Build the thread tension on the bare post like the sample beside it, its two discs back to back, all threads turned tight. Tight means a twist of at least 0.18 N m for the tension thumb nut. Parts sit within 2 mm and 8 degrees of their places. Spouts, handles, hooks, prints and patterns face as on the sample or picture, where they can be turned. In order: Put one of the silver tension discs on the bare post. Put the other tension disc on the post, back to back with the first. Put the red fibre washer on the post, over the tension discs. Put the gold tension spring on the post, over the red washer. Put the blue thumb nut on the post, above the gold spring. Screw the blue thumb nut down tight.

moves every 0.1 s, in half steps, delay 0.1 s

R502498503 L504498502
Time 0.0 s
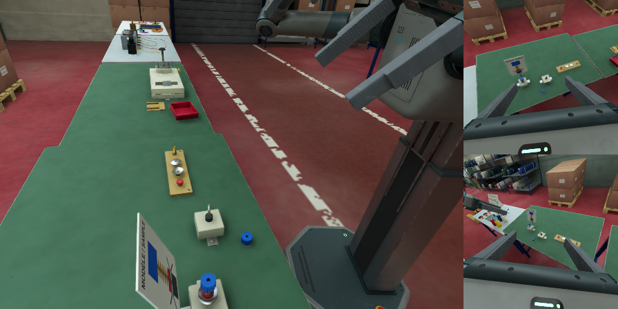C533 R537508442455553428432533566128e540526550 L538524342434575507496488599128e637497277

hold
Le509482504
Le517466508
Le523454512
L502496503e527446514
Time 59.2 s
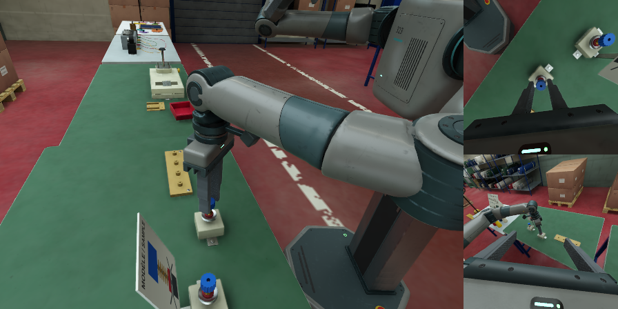C533 R537508443455553428432533566128e540526550 L495604358500600500462500408035e564536308

L500496500500400500500
L500498500500372500500e496502505
L501498502498358501500
L503498501498352501500
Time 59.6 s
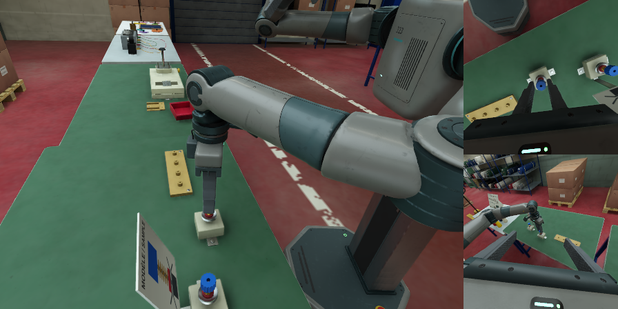C533 R537508443455553428432533566128e540526550 L495604358500600500511500401034e564537308

L503498501498350501500
L503498501500350500500
L503498501501350502500
L501498502501350502500
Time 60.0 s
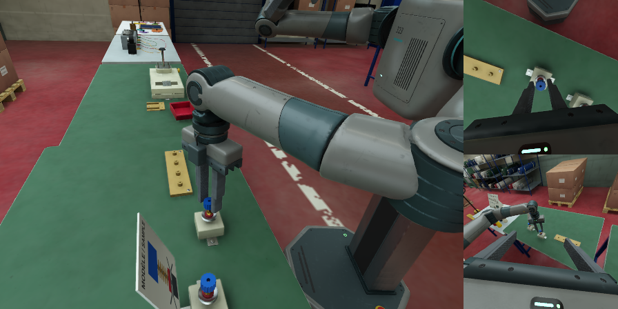C533 R537508443455553428432533566128e540526550 L495604358500600500579499439034e564538308

L501498502501348502500
L503498501500348500500
L503498501500348500500
L503496501498350501500
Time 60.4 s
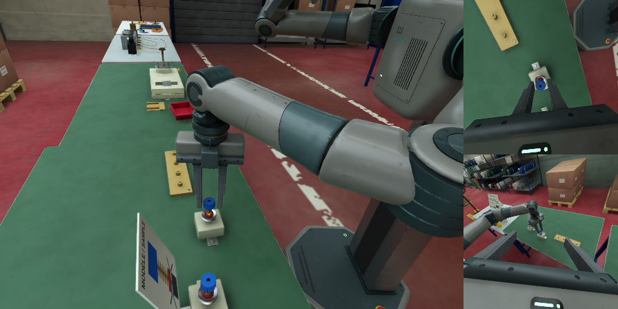C533 R537508443455553428432533566128e540526550 L495604358500600500599500515034e564540308

L501498502498350501500
L503498501498350501500
L503498501500350500500
L501498502499350503500
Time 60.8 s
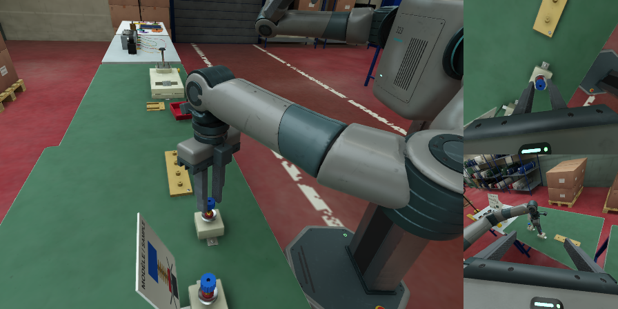C533 R537508443455553428432533566128e540526550 L495604358500600500558500581034e564542309

L501498502499350503500
L504498502498350501500
L504498502500350500500
L503498501500350500500
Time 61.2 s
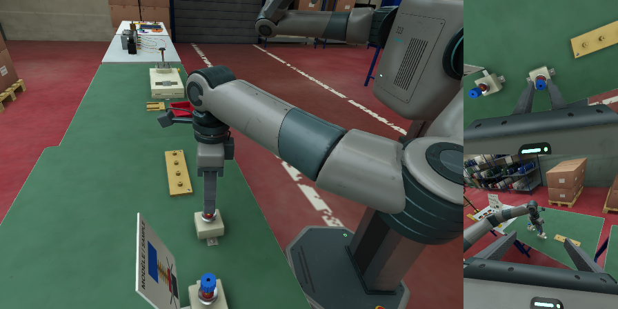C533 R537508443455553428432533566128e540526550 L495604358500600500472500596034e564545310

L503498501500350500500
L503498501498348501500
L503496501498348501500
L501498502498350501500e498514508
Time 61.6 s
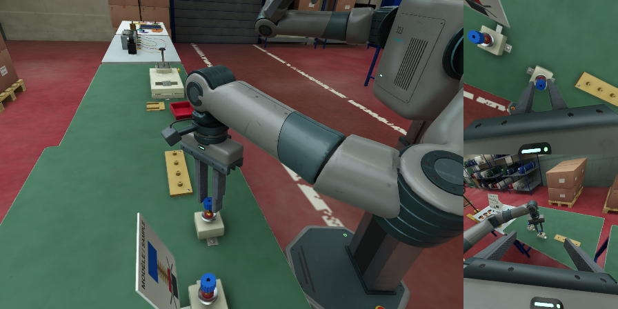C533 R537508443455553428432533566128e540526550 L495604358500600500417500555034e564548310

L503498501498350501500
L501498502499350503500
L501498502500356500500
L501498502500394500500
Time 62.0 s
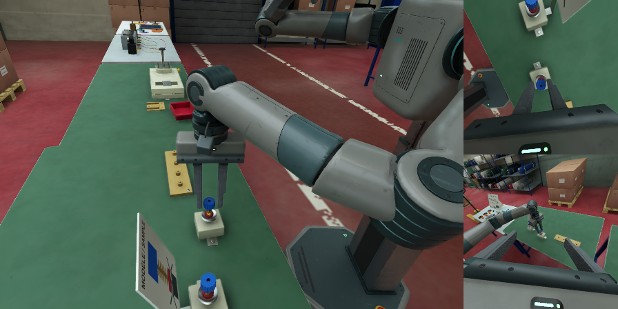C533 R537508443455553428432533566128e540526550 L495604358500600500402500478034e565550311

L503498501500438500500
hold
hold
hold
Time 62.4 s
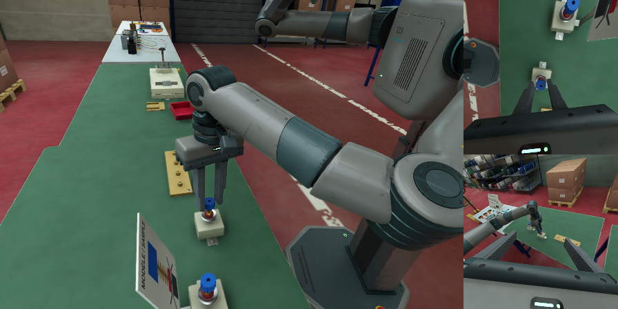C533 R536508443455553428432533566128e540526550 L495604358500600500416500445034e565552312

hold
L501498502500508500488
L501498502500524500500
L504498502500562500500
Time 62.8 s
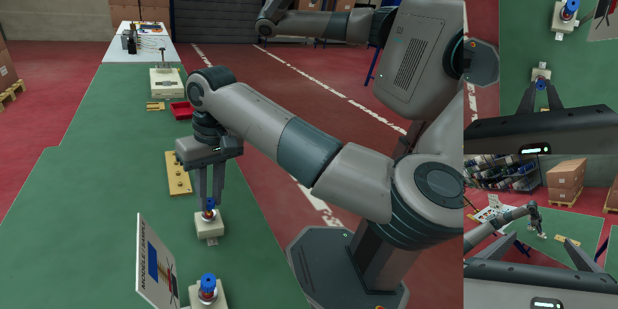C533 R536508443455553428432533566128e540526550 L495604358500600500416500446026e565552312

L504498502500600500495
L504498502500628500495
L504498502499644498500
L504498502499648498500
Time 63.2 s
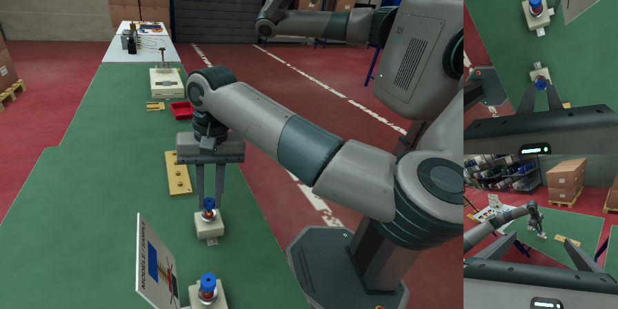C533 R536508443455553428432533566128e540526550 L495604358500600500400500493025e565550311

L504498502499650498500
L504498502501650497500
L504498502501650497500
L504498502499652498500
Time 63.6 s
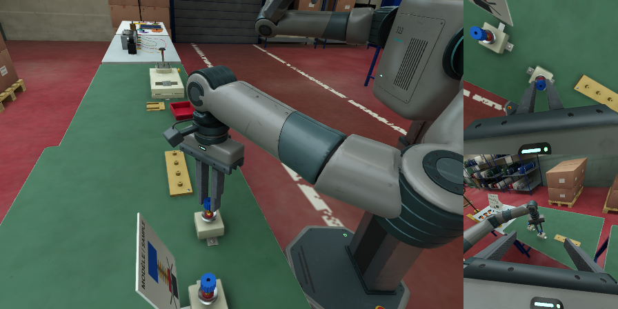C533 R537508442455553428432533566128e540526550 L495604358500600500426500567025e565547310

L504498502499652498500
L504498502499652498500
L504498502499650498500
L504498502499650498500
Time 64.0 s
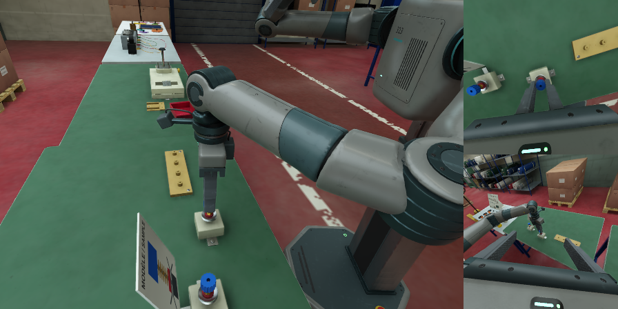C533 R537508442455553428432533566128e540526550 L495604358500600500497500600025e564544309

L504498502499650498500
L504498502499650498500
L504498502499650498500
L504498502499652498500
